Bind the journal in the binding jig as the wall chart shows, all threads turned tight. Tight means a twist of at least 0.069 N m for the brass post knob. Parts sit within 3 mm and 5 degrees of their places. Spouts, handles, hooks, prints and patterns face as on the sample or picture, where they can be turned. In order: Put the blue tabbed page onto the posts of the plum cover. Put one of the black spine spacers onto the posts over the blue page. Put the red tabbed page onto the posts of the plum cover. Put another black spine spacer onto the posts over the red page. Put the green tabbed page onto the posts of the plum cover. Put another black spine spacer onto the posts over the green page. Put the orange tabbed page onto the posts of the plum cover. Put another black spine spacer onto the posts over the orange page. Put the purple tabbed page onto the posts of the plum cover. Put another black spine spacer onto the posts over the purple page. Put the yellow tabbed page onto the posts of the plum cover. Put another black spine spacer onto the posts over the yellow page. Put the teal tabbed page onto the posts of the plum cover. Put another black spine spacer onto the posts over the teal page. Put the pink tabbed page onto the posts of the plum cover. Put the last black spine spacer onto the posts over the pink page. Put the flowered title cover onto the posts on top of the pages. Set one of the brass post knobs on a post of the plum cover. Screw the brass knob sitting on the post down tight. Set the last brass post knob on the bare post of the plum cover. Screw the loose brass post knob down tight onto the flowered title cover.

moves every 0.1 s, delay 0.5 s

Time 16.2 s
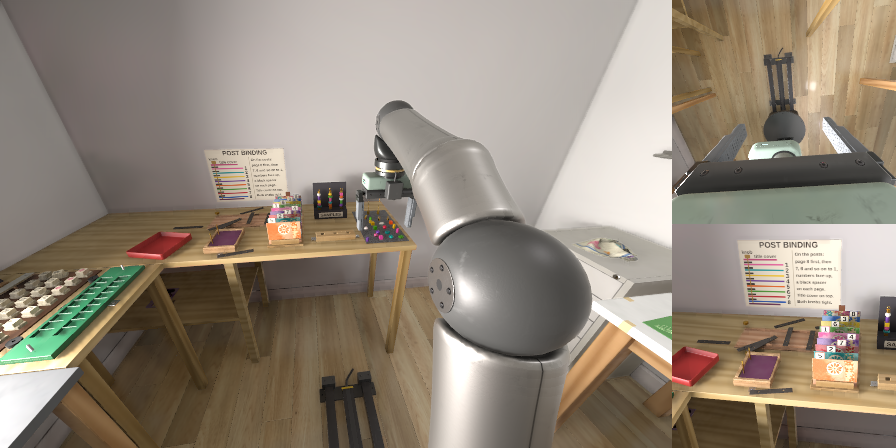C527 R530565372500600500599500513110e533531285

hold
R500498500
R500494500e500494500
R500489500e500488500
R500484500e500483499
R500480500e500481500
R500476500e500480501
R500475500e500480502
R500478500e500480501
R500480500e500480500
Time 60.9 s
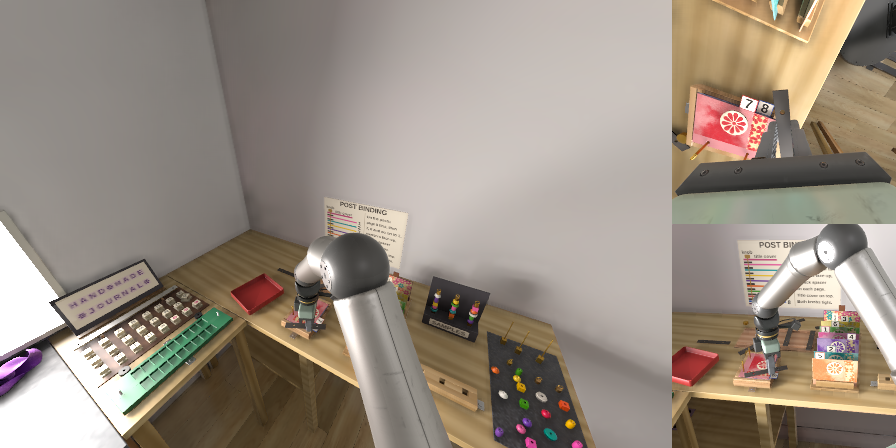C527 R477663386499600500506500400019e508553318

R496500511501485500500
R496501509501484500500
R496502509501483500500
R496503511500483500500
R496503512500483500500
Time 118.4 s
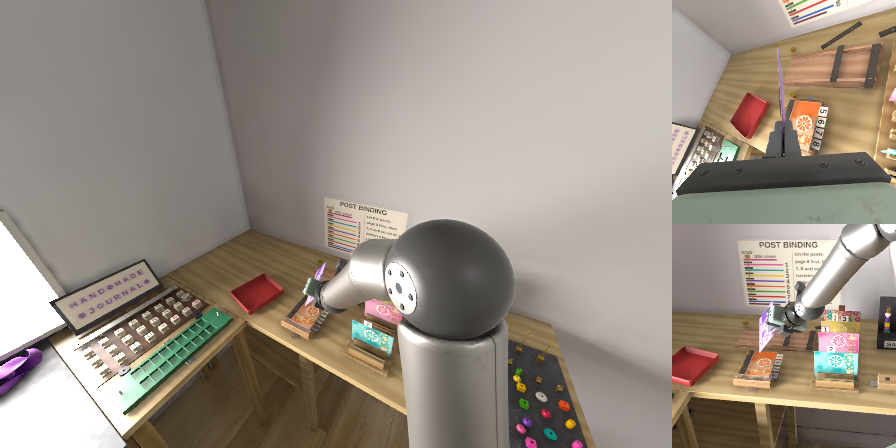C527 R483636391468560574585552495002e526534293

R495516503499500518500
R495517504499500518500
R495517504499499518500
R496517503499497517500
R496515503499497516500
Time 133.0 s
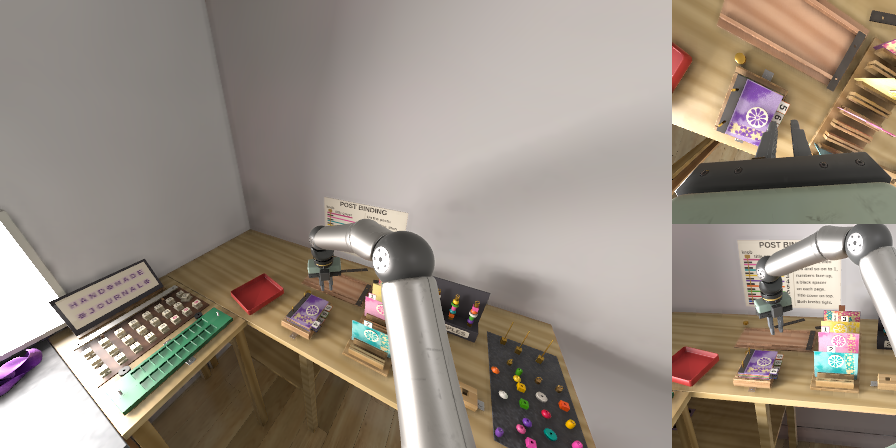C527 R496648408504599511599494512019e533555326

R538500502502483503500
R538501502502484503500
R539502501503484503500
R538503502503483503500e535507493
R538503502503483503500e536511495
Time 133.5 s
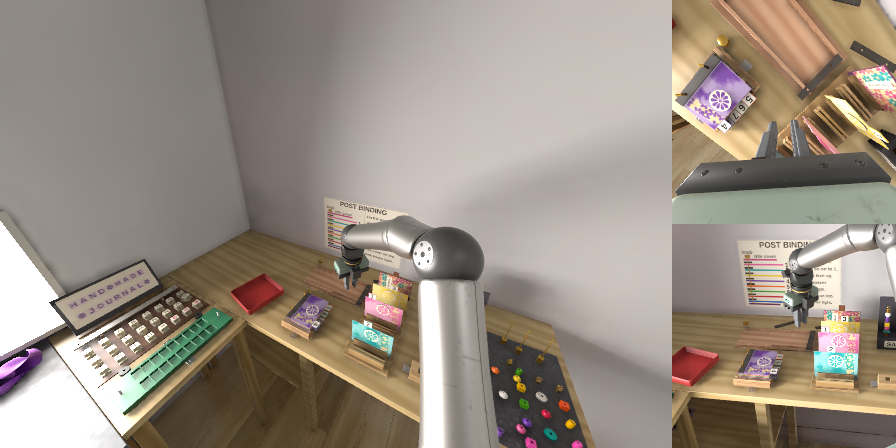C527 R518646409498599514591496542019e549552322

R538504503503483503500
R537503502504483503500
R535504502503485503500
R531504502503486503500
R522503501502490502500
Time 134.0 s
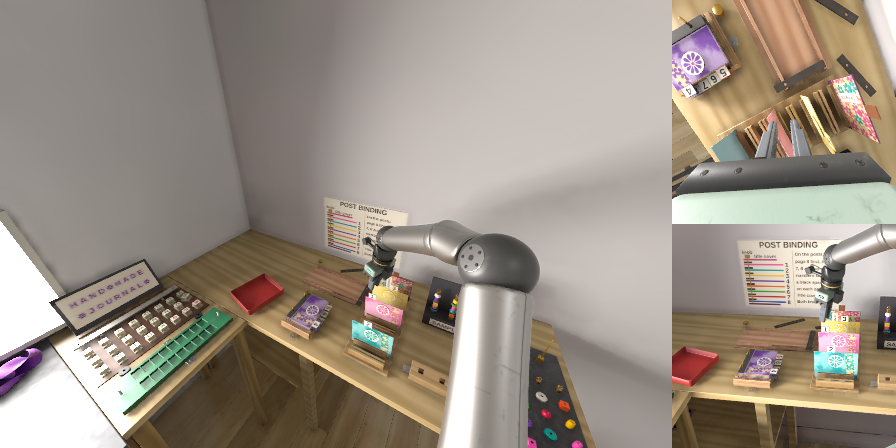C527 R541647410486598517571498570019e567555318

R515501500501494501500
R506501500501497501500
R502500501
R500500500500500500500
hold
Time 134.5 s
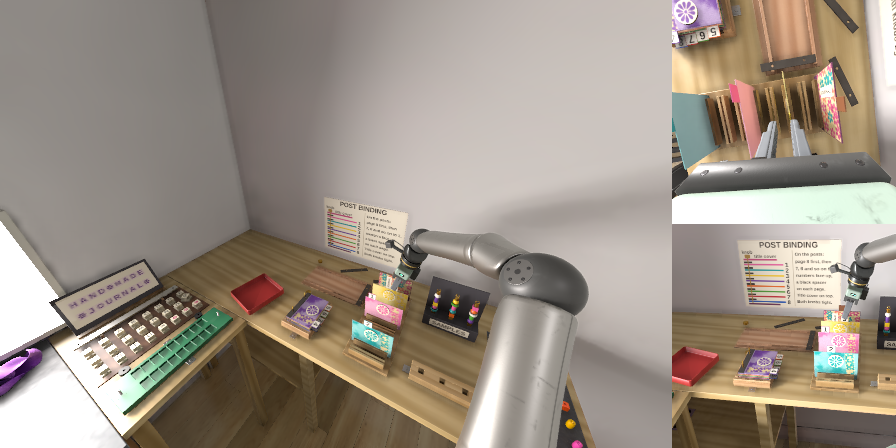C527 R558649411476596517551497586019e582562316

hold
hold
R500503501
R500507501
R500514500
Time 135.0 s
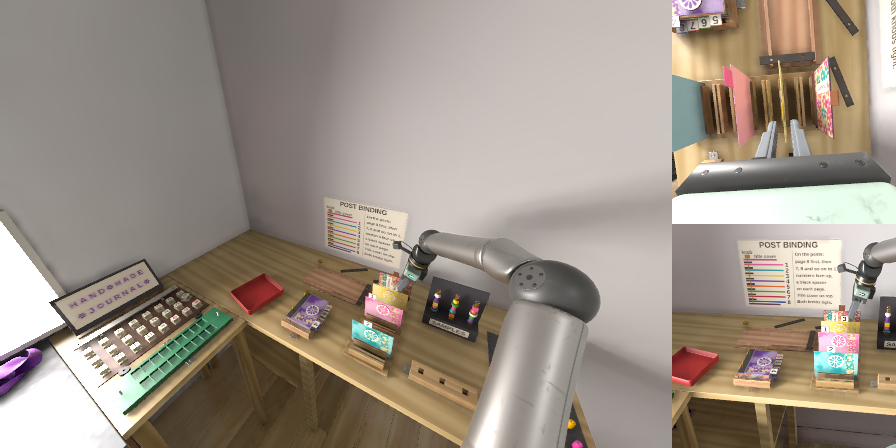C527 R560649411475595517547497588019e583563316

R500518500
R500519501
R500517501
R500512500
R500507500
hold
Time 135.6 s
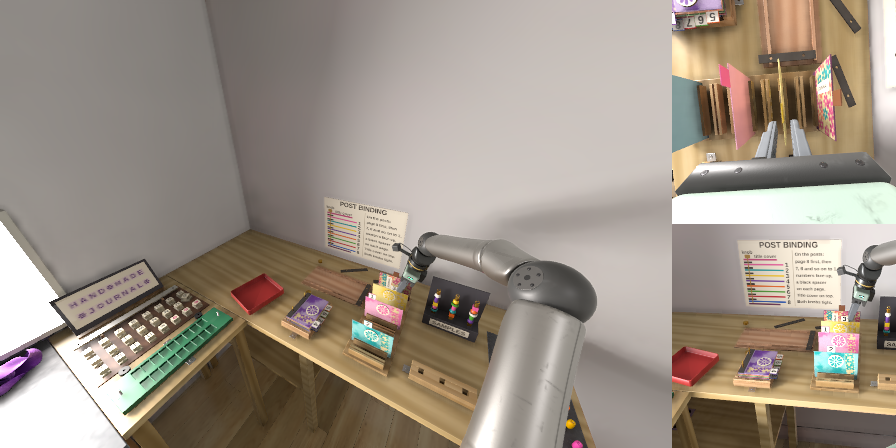C527 R560653411475595517547497588019e584566318

hold
R500500500500500500482
hold
hold
hold
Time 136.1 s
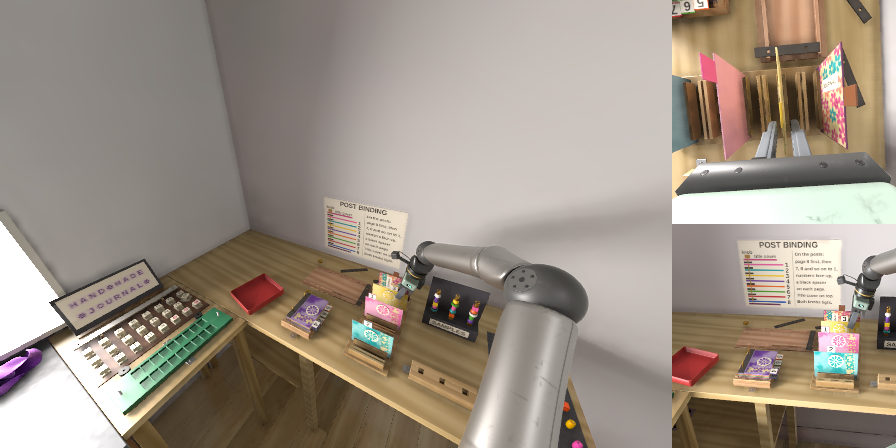C527 R560660411475595517547497588019e585568319

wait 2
R500496500
R499491500500500501500
R495480502501499503500
R490471504503500505500
R483465506504502507500
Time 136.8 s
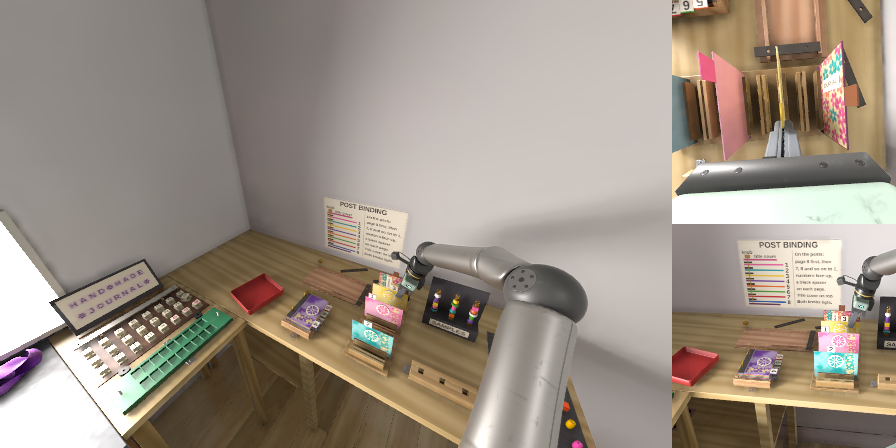C527 R560660411475595517547497588002e585568319

R477464508505505508500e500490490
R471469508505509506500
R467475505503513504500
R462481502501515503500
R459486499501516503500
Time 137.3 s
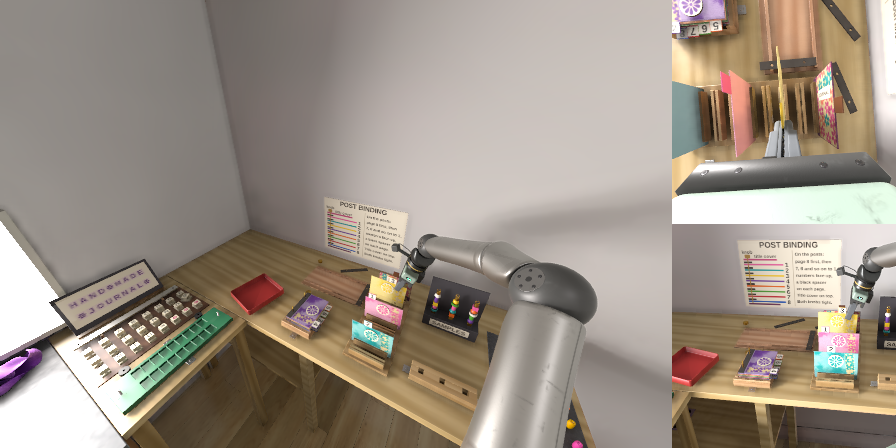C527 R556648413468593521548497588002e584564316

R457490496501516503500
R457494492500516503500
R459499490501517502500
R461502488501517501500
R465504487502516501500
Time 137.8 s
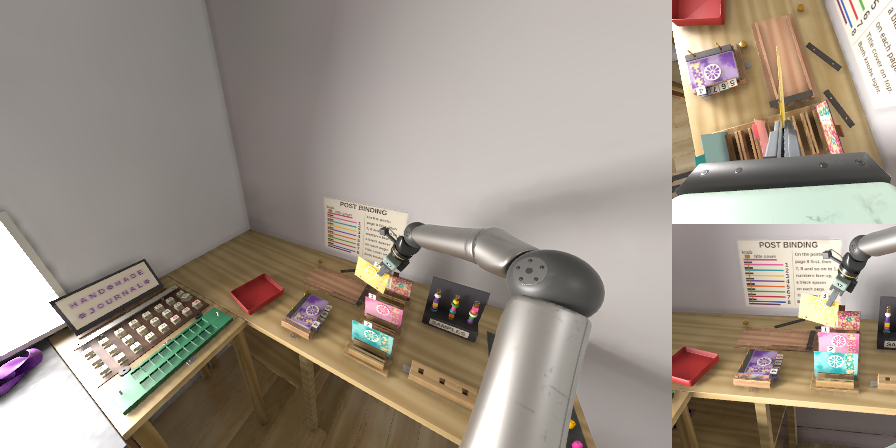C527 R534635415468588535571497571002e574554312

R468506486503516502500
R471508485504516503500
R473509486505516503500
R476510487505515505500
R477510487505514507500
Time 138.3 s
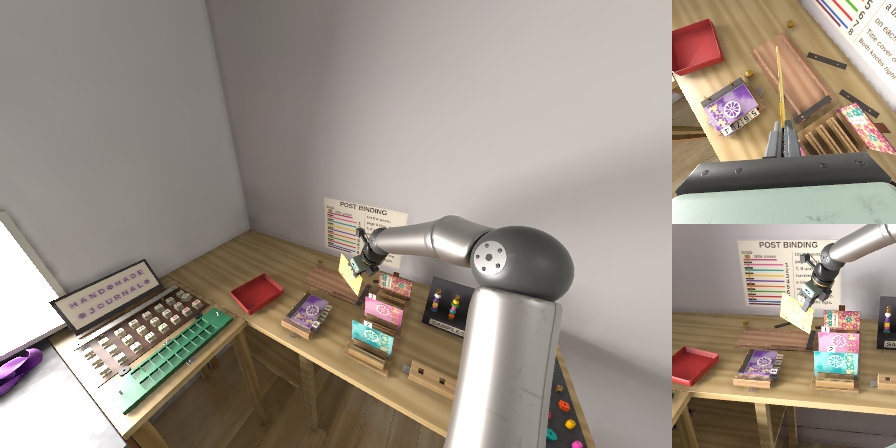C527 R513635408478586546589499545002e553542307

R480510488505513509500
R480511489505512511500
R483510491505510513500
R485510493504508515500
R487509495503507516500e493503503
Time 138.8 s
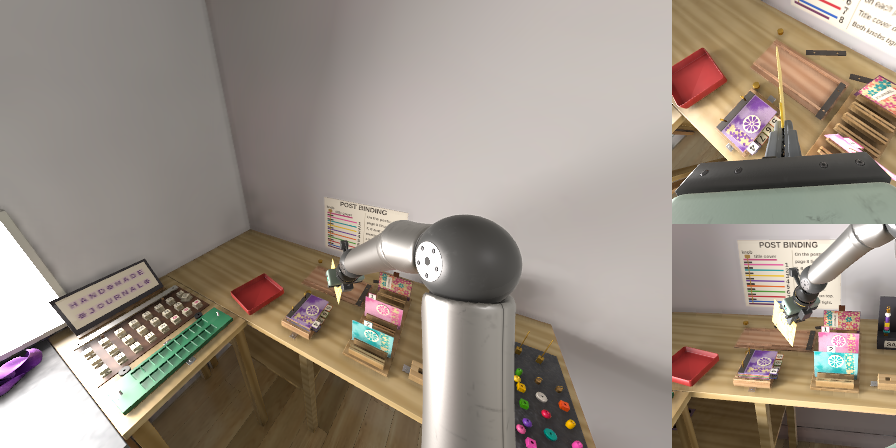C527 R500640402484580558598504521002e532537300

R488509496503506516500e496504506
R487509496502505516500
R490509497501504517500
R490508498501503518500
R490508498500503518500
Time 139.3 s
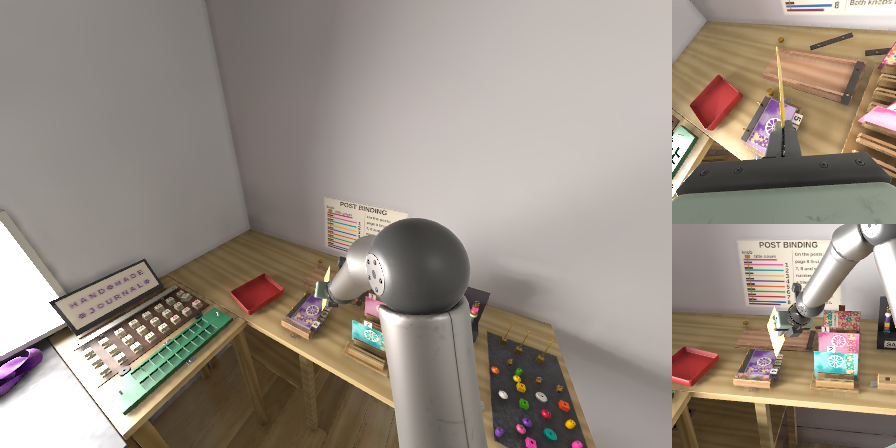C527 R491646397475569568595532503002e520537298

R490508499500502518500
R492508499500502518500
R492507499499501519500
R492507500499501519500
R492507500499501518500
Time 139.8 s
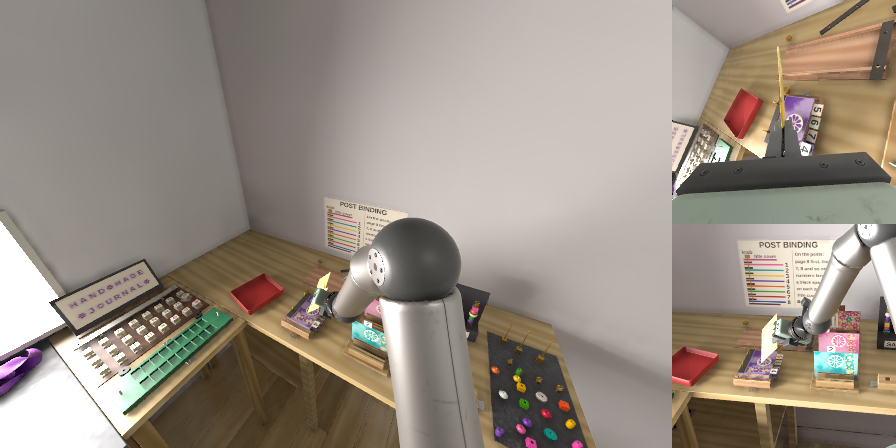C527 R485650395459557571579561497002e524540306

R492506500498500518500
R493506501498500518500
R494506501498500518500
R493506501498500517500
R494506501498500515500
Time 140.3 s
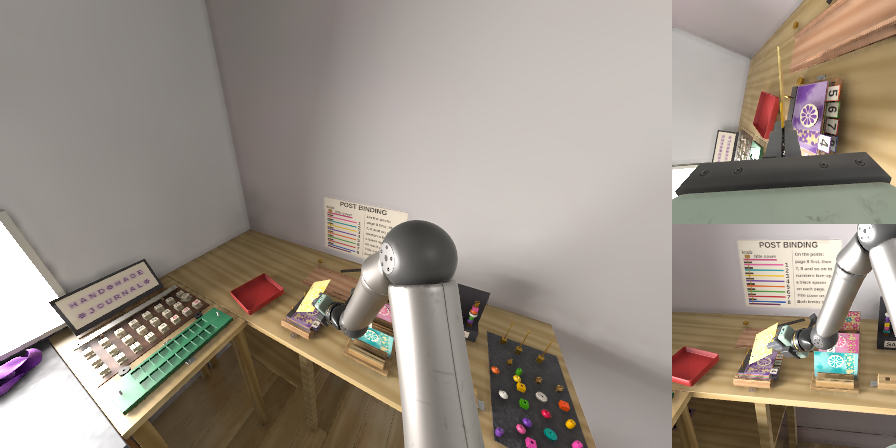C527 R481654395445543572556583494002e530547317

R495504500499499511500
R498502500500500507500
R499501500500500503500
hold
hold
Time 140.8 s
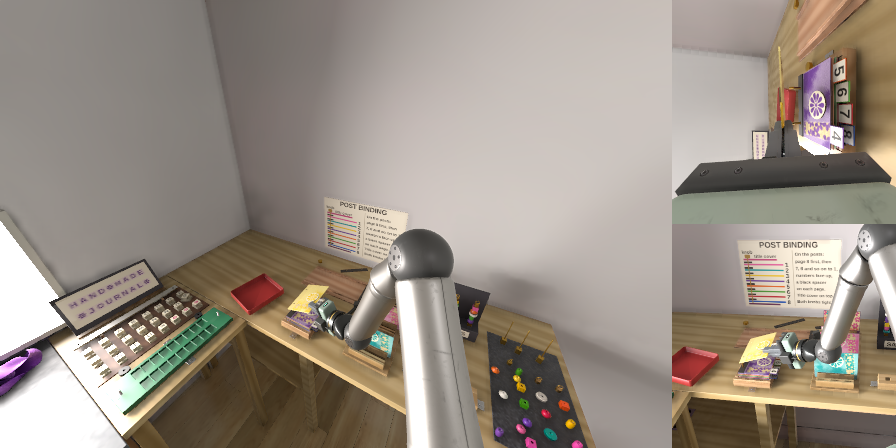C527 R477657396434526570527596490002e536558329

R500500500500500500500
hold
hold
R501502500
R501504500
R501506500501500499500
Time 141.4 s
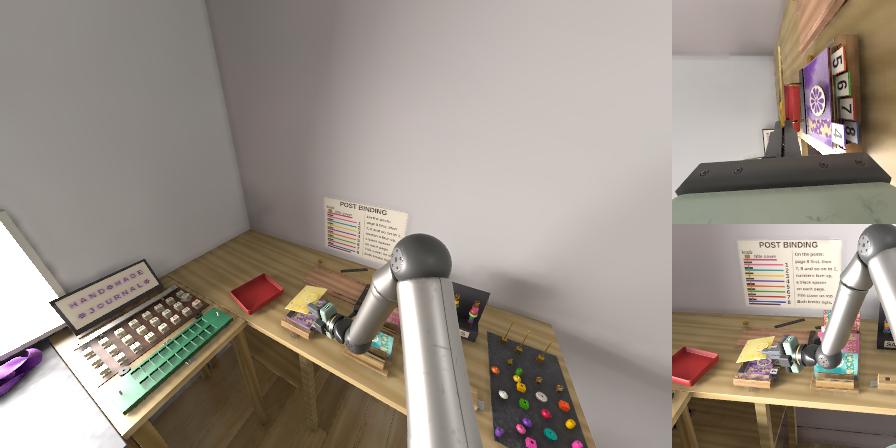C527 R476658396432522570520597490002e538560331

R501508499e496506505
R501509499e496507506
R500509500501500499500
R500510500500500498500
R499511500498500498500
R499509500498500498500
R500506500499500498500
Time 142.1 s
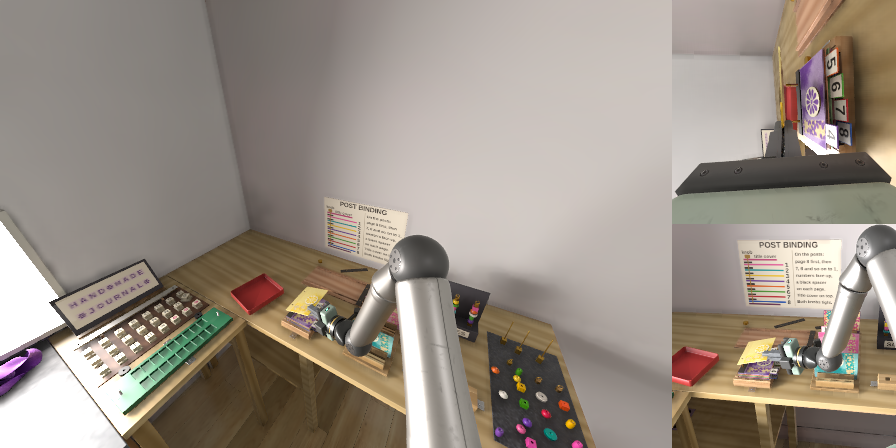C527 R477661395432521570521597491002e537563333

R500503500
R500501500500500499500
hold
hold
R500500500500500500532
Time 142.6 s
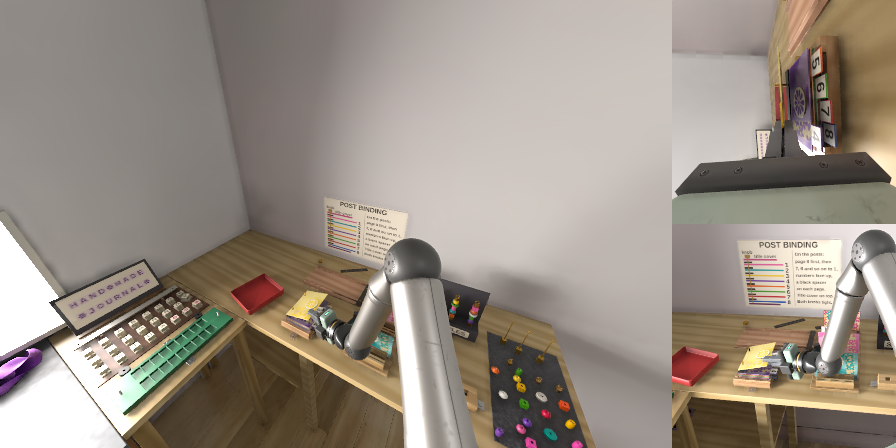C527 R477666395433525570525596489002e536565335

hold
hold
hold
R500500500499500500500
R501500499496500499500
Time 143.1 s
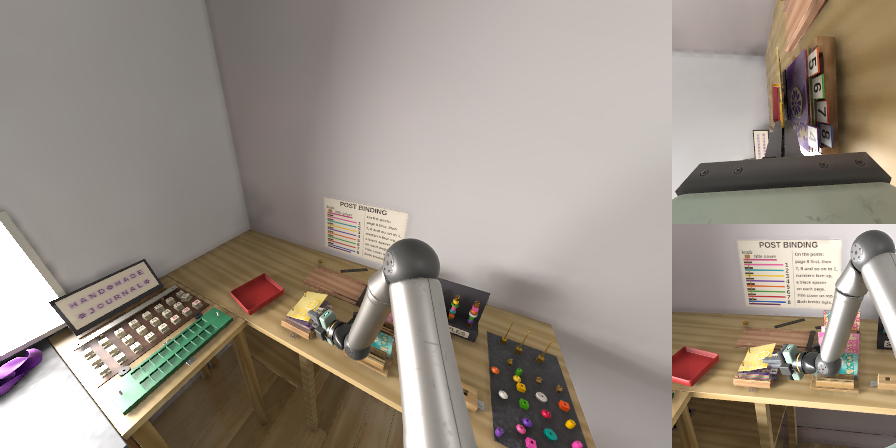C527 R477666395433526570526596489010e535565335

R503500498493501498500
R505500497489502496500
R506501494486502494500
R508501492485502493500
R510500490486502492500
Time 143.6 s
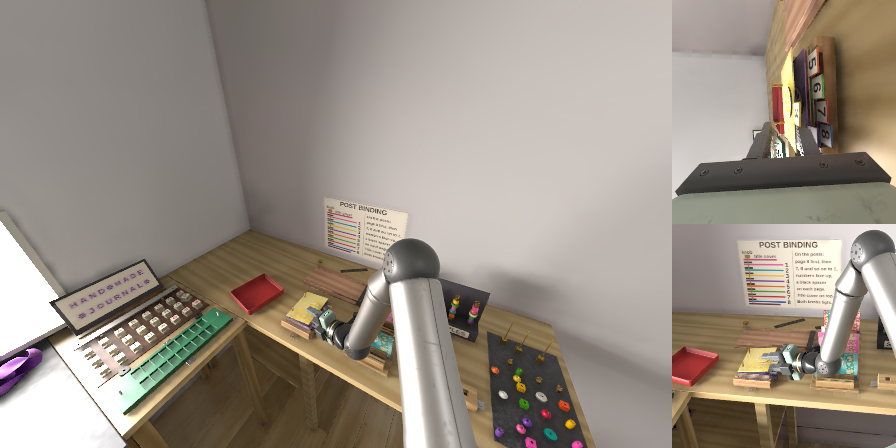C527 R477667395433527569526596488034e536564334

R511497489487501490500
R510493490489500488500
R509490493492500487500
R507490496497501487500
R504493499503502487500
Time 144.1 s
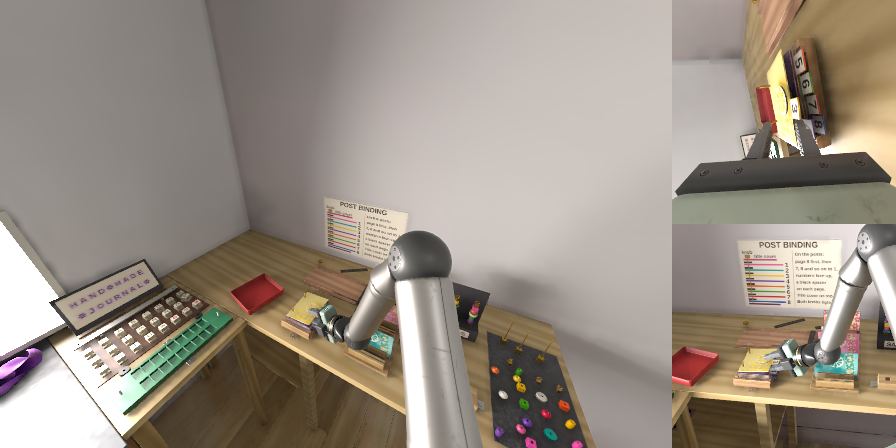C527 R480667392439548563534587466034e536554325

R503495502507503487500
R503495504510503486500
R504494507510504486500
R503492510509505486500
R504490514507505485540
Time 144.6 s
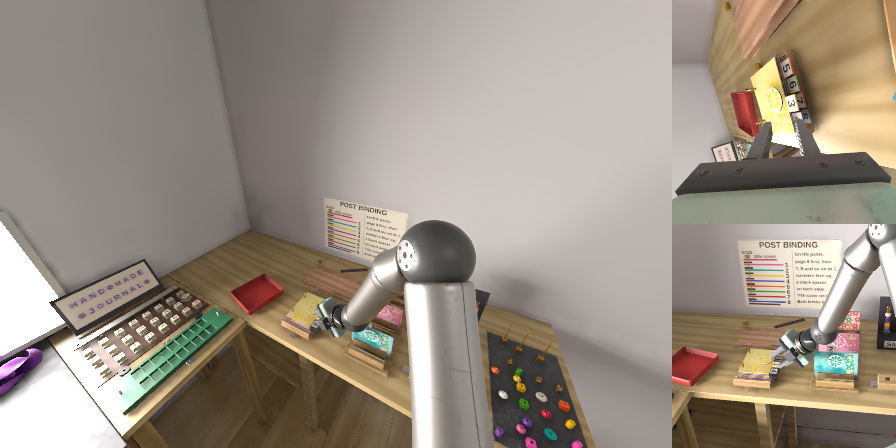C527 R485662389456569557553572455034e531544313

R503489519504505485540
R503490525500504486540
R503490531497502486534
R505492536494499486500
R505494540493496487500
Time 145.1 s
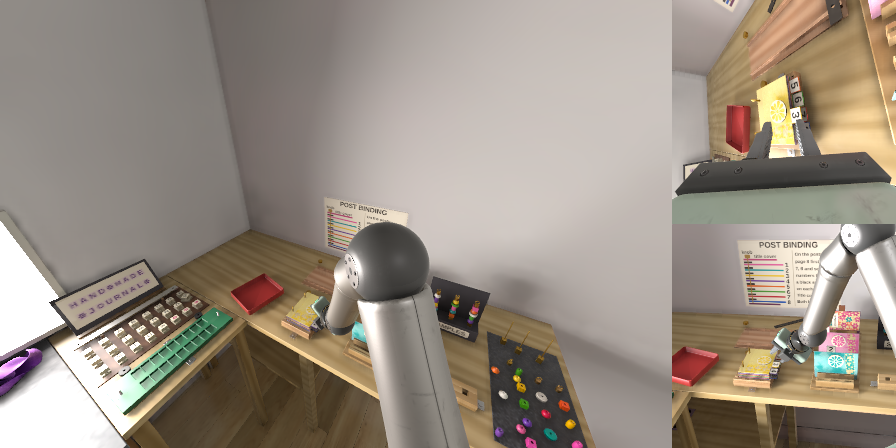C527 R487659392476567570567564461036e510543304

R508497543493493488500
R510501544493491488500
R513504545494489489500
R514506545496487490500
R517509545497486491500
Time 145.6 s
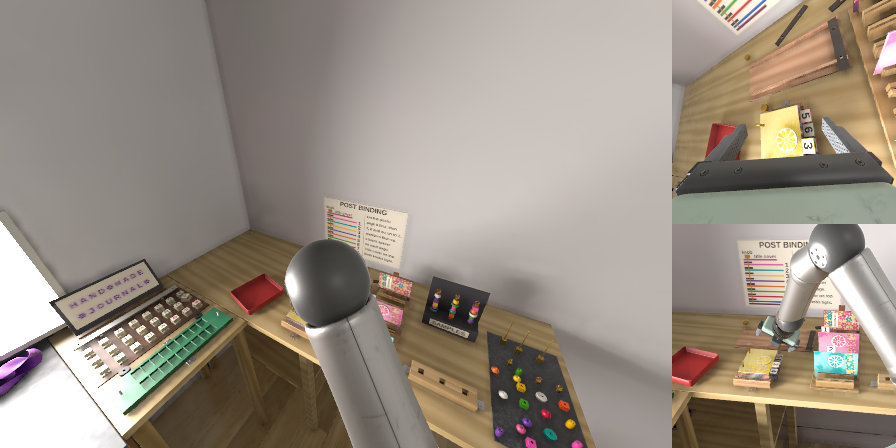C527 R489654411498575566582540458108e497549305

R517512543498486492500
R519514543500485493500
R520515541502484495500
R522517541503483495500
R523519540504483496500
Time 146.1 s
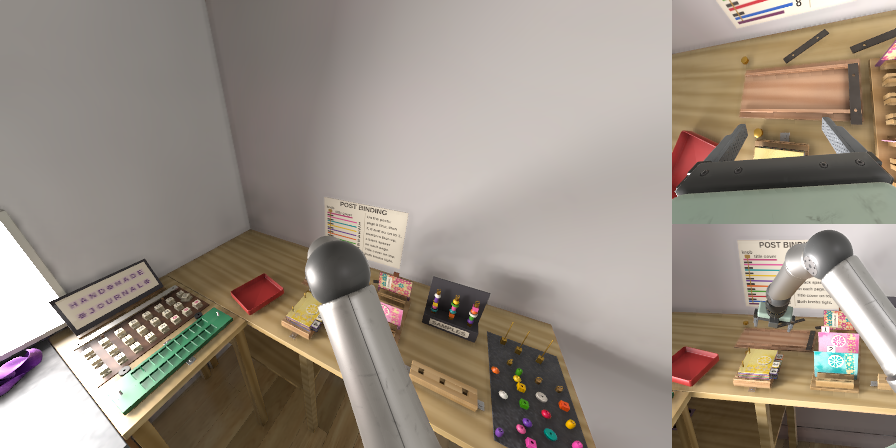C527 R495655433501581559594519472108e505561325

R523521539506483497500
R525522538507483498500
R524522535507483499500
R524522533508484499500
R520518527507487500500
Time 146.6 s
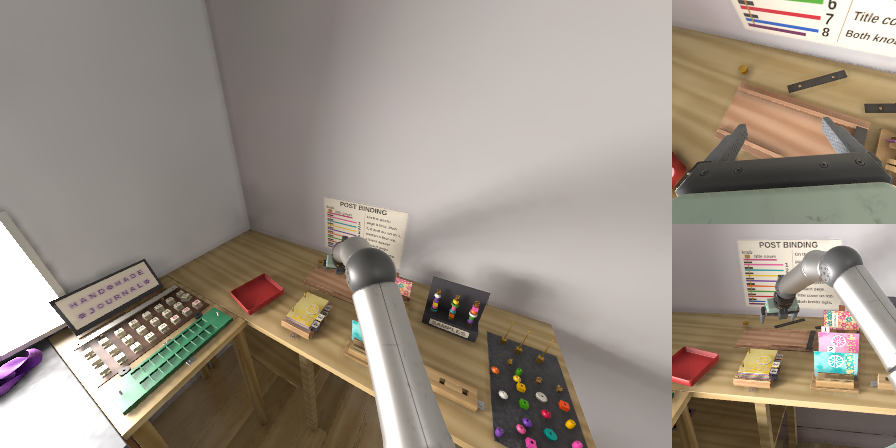C527 R507665458492580559600506505108e524579343

R513513518505492501500
R507507510504496500500
R502502504502498500500
R500500501
hold
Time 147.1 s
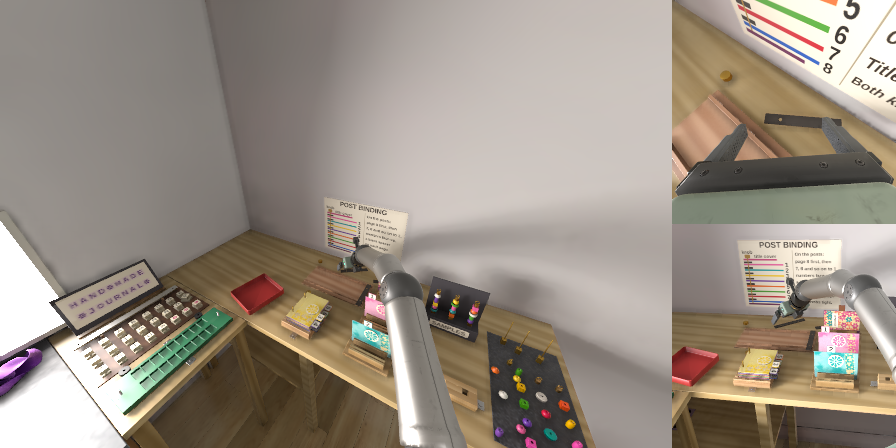C527 R519676476477574563595501533108e543608353

hold
hold
hold
R499503500
R499505500
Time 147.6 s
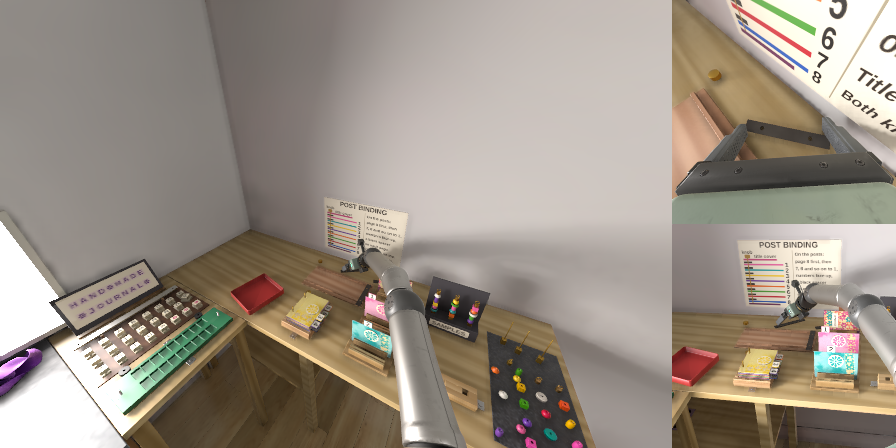C527 R522678480473571565592500539108e544615354

R499508501
R499510501
R500508501499502500500
R501503501499505500497
R502502500497510499500
R504502500496514499493
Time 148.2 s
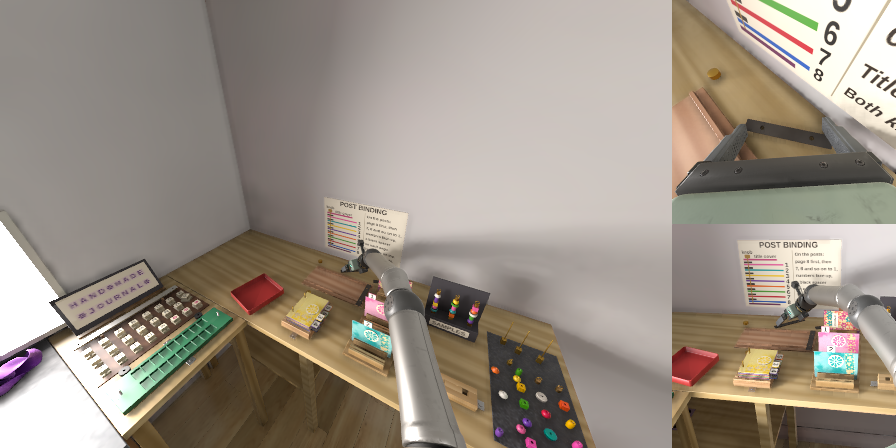C527 R522680480473571565592500538108e544617354

R506502499496516499500
R508502498496517499489
R507502497496518499500
R506502496497518499488
R507501495497518500500
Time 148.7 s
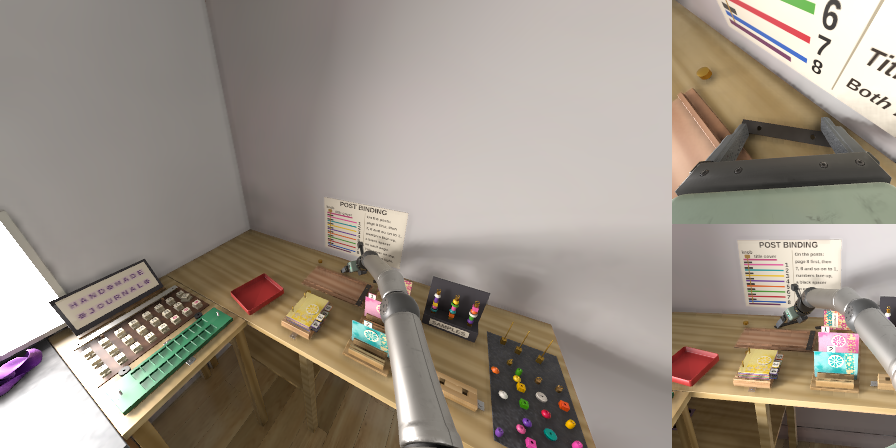C527 R522683480481573565596501528097e539617355

R506501494497517500487
R504501493499517500500
R502501493500518500493
R500501492500517500500
R499501492500516500492
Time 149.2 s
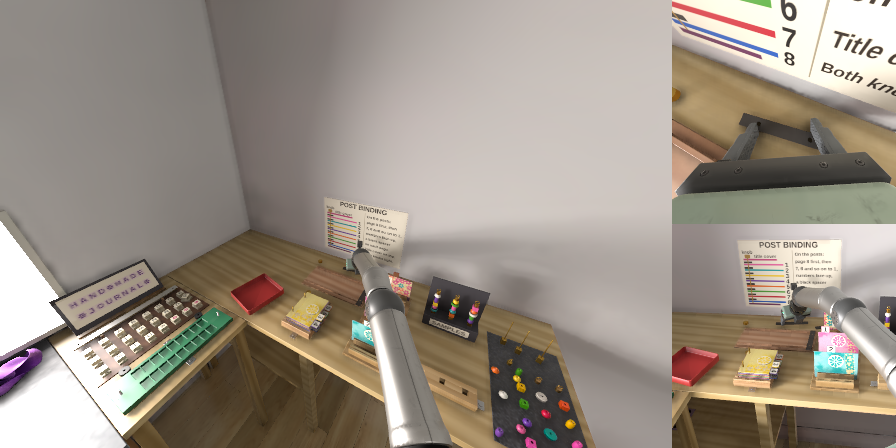C527 R526683479503578563600500496074e529615354

R498501492501515500500
R498501493501512499492
R498500495500505499500
R499502497499498500500
R499500499498491501500
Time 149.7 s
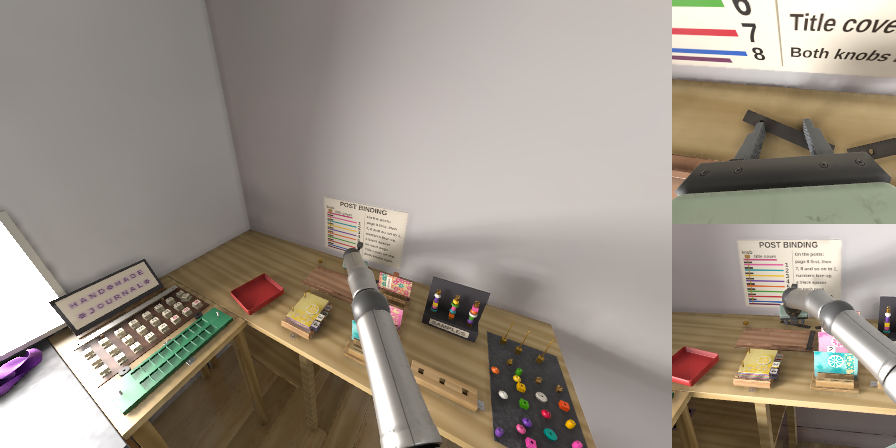C527 R528683475522579558593500464046e520615353

R499498500498485501500
R499497500498483500497
R499497500498482500500
R498498501498481501500
R499499500498482501500
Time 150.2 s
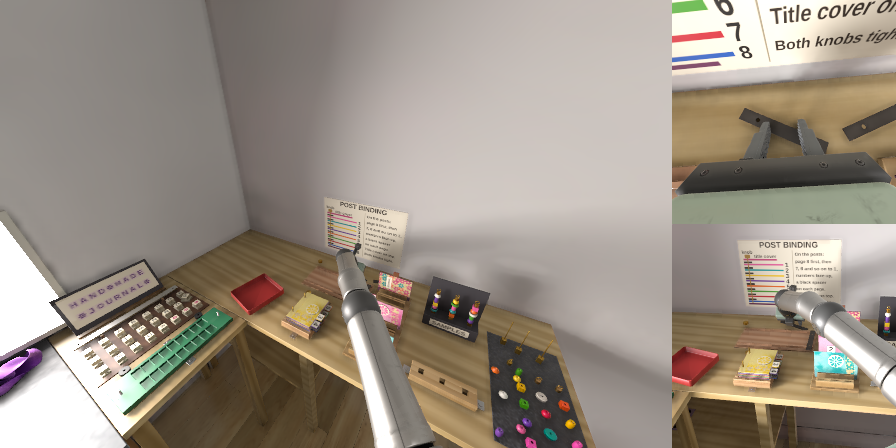C527 R527682472529578556589500455039e517612352

R499499500498482500500
R499499500498481500500
R499499500498481501500
R499500499498482501500
R499501499498482500500
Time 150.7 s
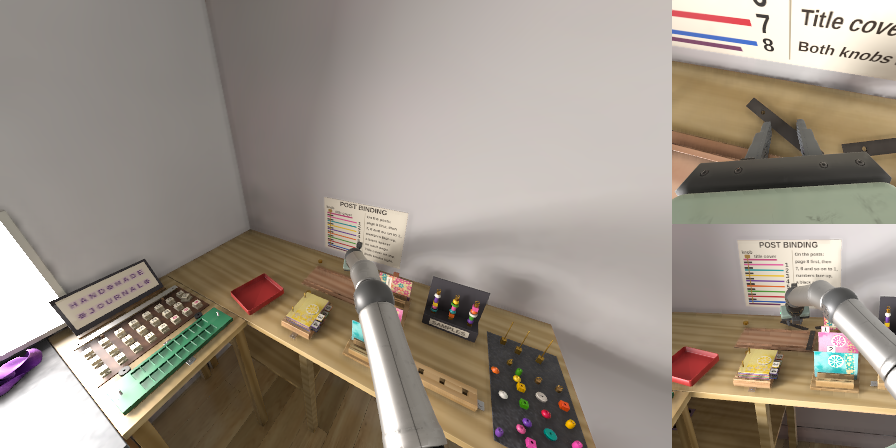C527 R526681472509580559599499487036e528604353

R499499500498483500500
R500500500499487500500
R500500499499491500500
hold
R499500500500499500500
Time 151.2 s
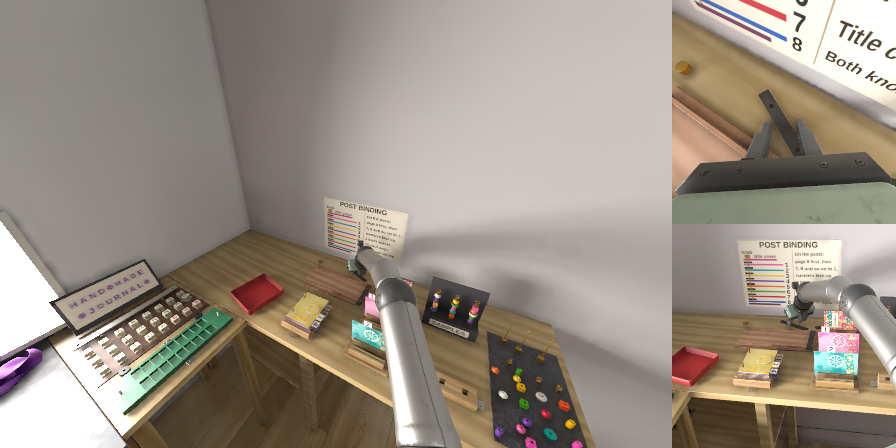C527 R526681472488583555598499522036e540607353

hold
hold
hold
R501503500501498501497
R503505499503496502500
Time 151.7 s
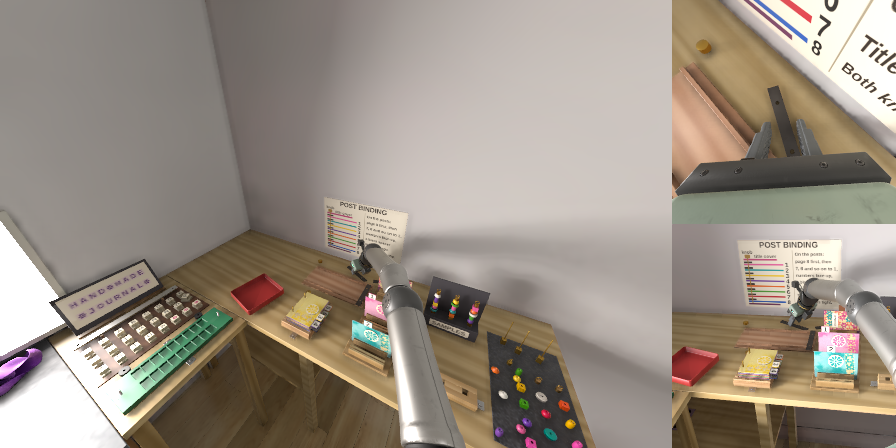C527 R526681472479584551592500539036e543612354

R503506499
R501504500501498500500
hold
R501501500
hold
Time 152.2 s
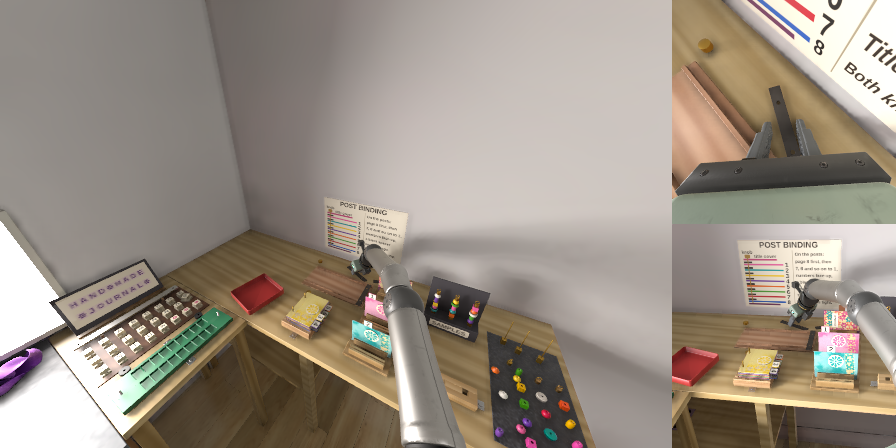C527 R526682472476582552591500542033e545612354

R500501500500500500486
hold
hold
hold
R500501500500501500500
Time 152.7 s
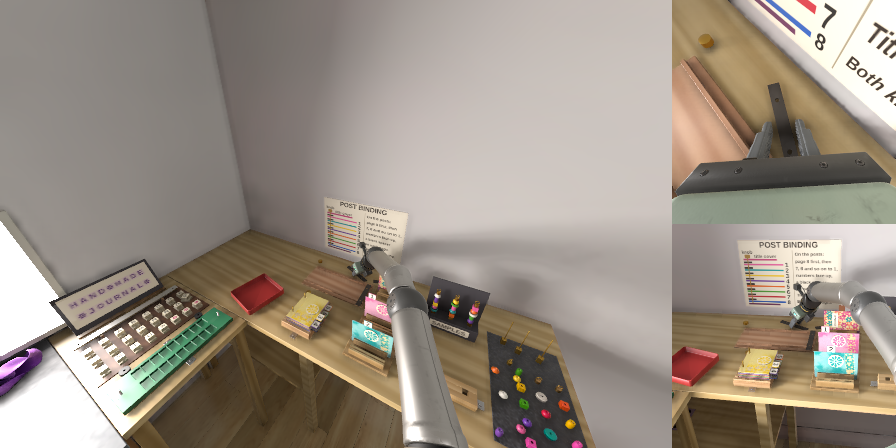C527 R526683472475582552590500543033e546613354

R500501502500503500500
R501501504500506500500
R501501506500509500500
R502501507500510500500
R501501506500508500500
R501501504500505500500
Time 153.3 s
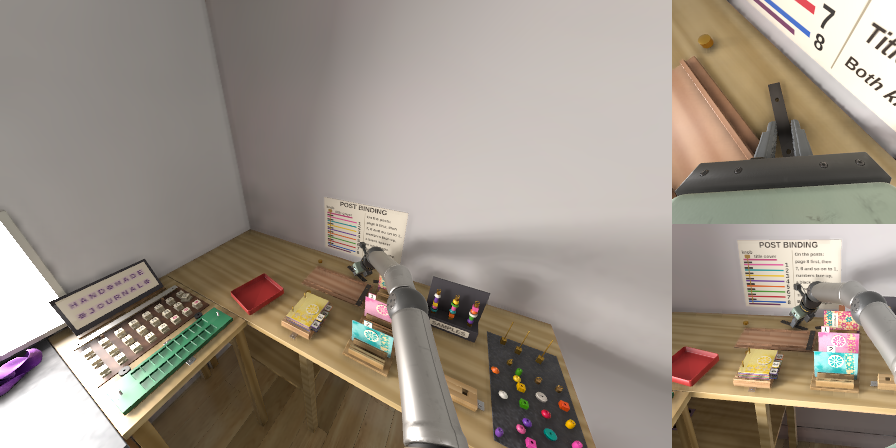C527 R526683472476581553591500541020e545613354

R501501502500502500493
hold
hold
hold
hold
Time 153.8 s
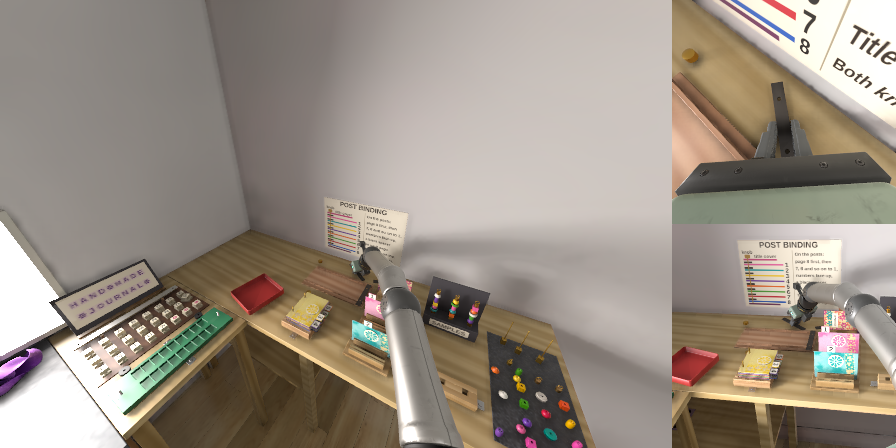C527 R527683475484581556596500528020e541615354

hold
R500498500
R499495500
R497488497498501500500
R492483493496502500500
R485480486493503499500
R479480480489504499500
R474482474488505499500
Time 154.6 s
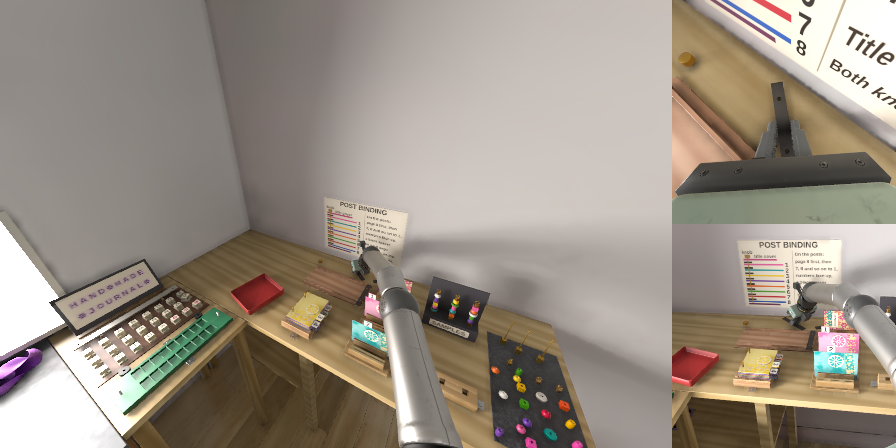C527 R527682475484581556596500528019e541614354

R471485471488507498500
R470485469489510497500e479473492
R470486469490511496500
R470486468493513496500
R470487468495514496500
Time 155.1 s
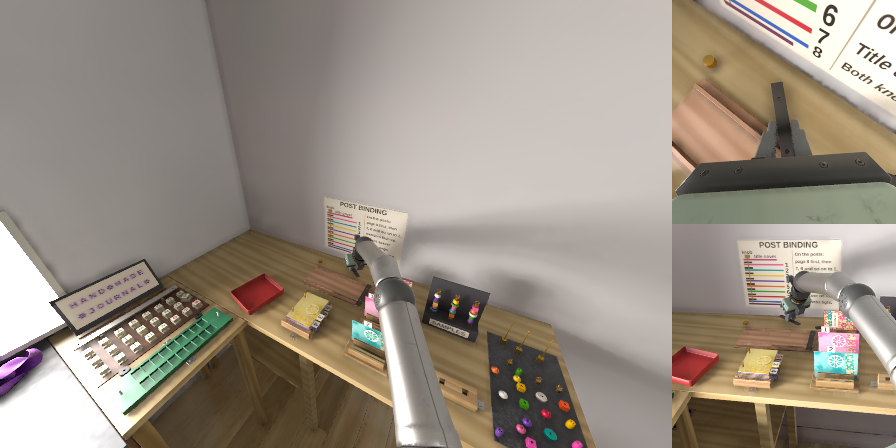C527 R516671464489590542598503520019e534602352

R470489468497514496500
R469491468499515495500
R468492467502515495500
R468494468505514496500
R468496468506513497500
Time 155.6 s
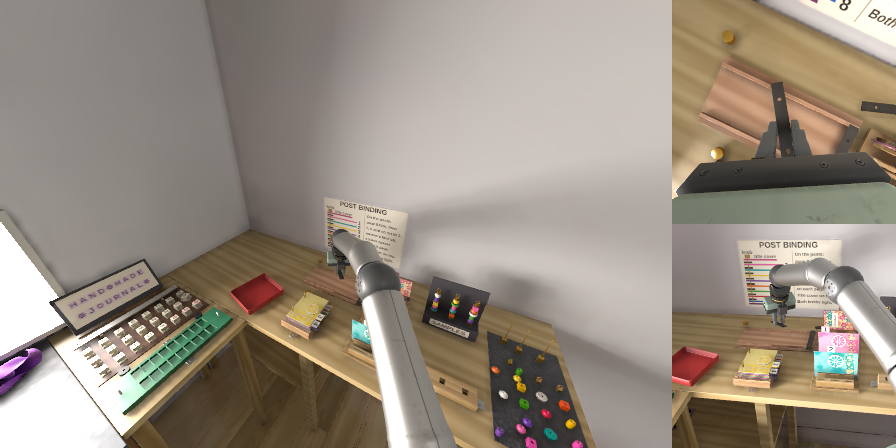C527 R500664447504595530600497496019e521585346

R467498468508512498500
R467500469510512498500
R468501469511511499500
R469503471511509499500
R472503474511508499500
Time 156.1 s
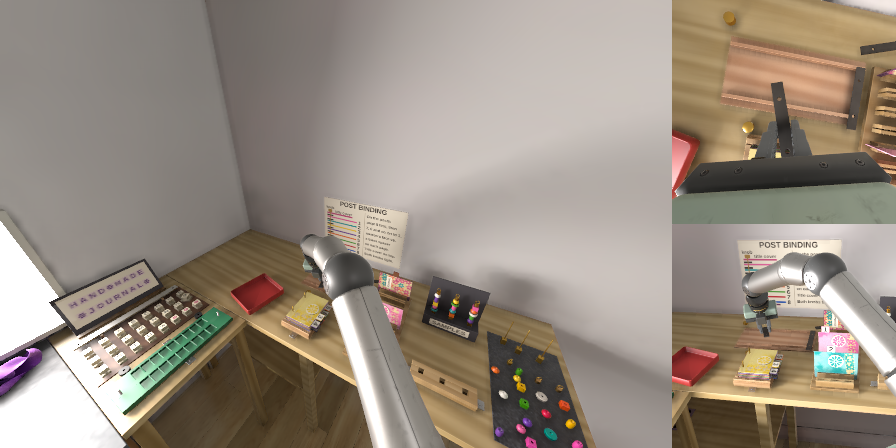C527 R484660431518593533595492471019e503572333

R479503481509506499500
R487502488506504500500
R494501495
hold
hold
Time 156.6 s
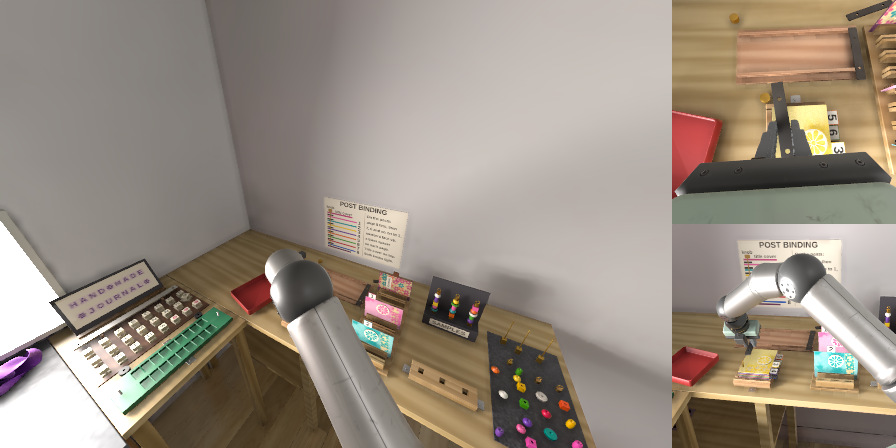C527 R466661413528583548588498452019e483566316

hold
hold
R500501500
R500502499500501500500
R500504499500503500500
R500505499500503500500
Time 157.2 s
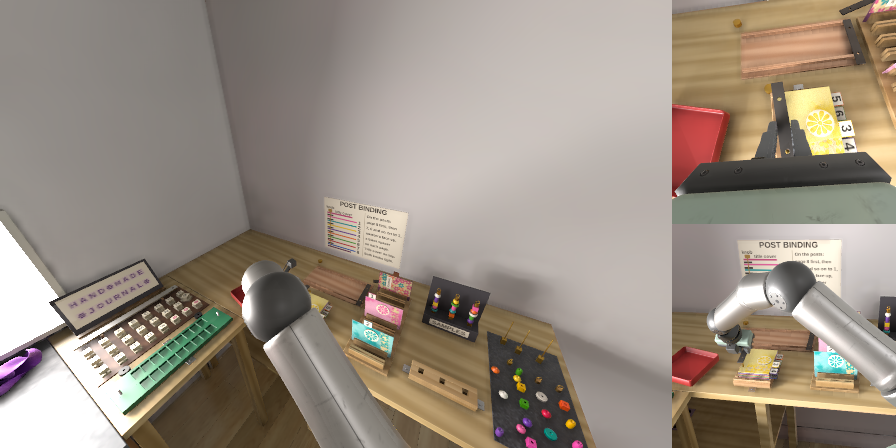C527 R463662411529582550586500450019e479566312

R500506500500502500500
R500507500
R500511500
R500513500
R500512500
R500510500
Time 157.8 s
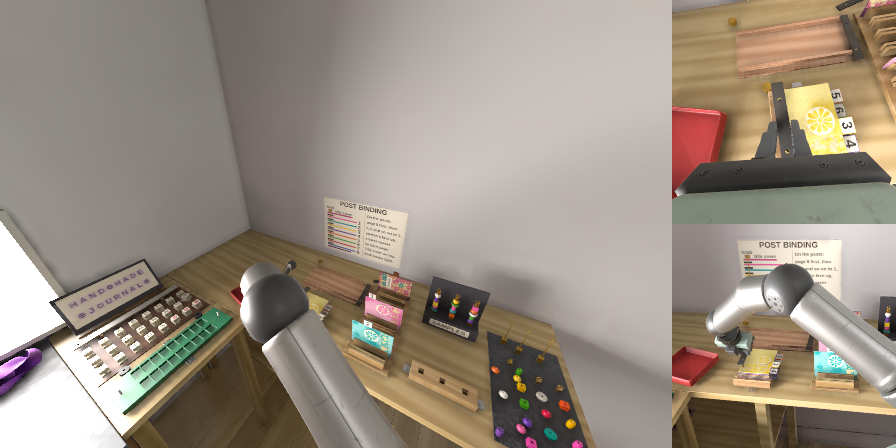C527 R463664411531582549584500446019e478568312

R500506500
R500502500500500500510
hold
hold
hold
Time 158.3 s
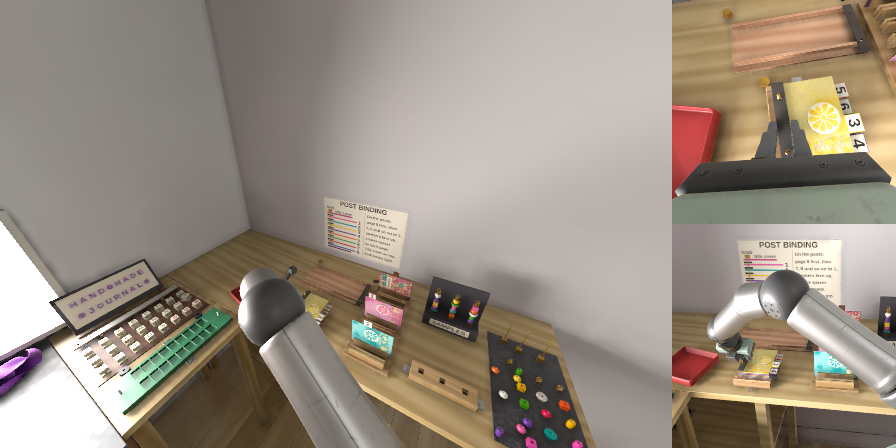C527 R464670411531582549584500446019e476571313

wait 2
R500496499
R500491497499499500500
R502483493499496500500
R507478490498493499500
R513474486496490499500
R519474484495487499489
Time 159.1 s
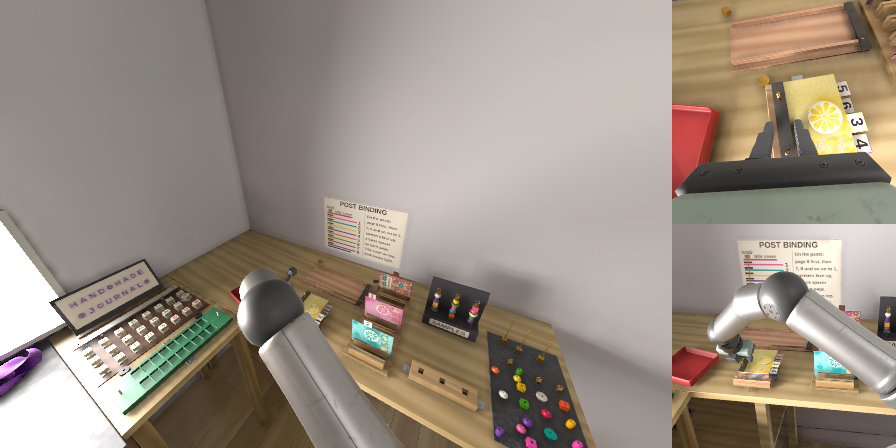C527 R464670411531581549584500446029e476571313

R525476483495486500500
R528479481494485500500
R530482481494485499500
R530484482495484499500
R528487484495484499500
